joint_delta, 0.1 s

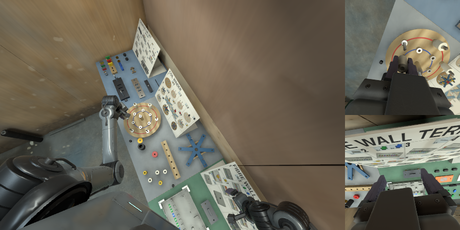R joints 37 77 -80 132 -63 -35 165, 221 -325 227, 0 0 -100, -50 -87 0, 94. L joints -2 -3 42 98 -10 -94 43, 333 477 152, 0 0 -100, 96 -26 1, 25. Torso joints 681. Base. Head 29 68. Camera 210 28 969, 33 18 -93, 48 -88 0

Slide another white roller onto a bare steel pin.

R500500500500499500500500 L524525513462500506488475 E499500
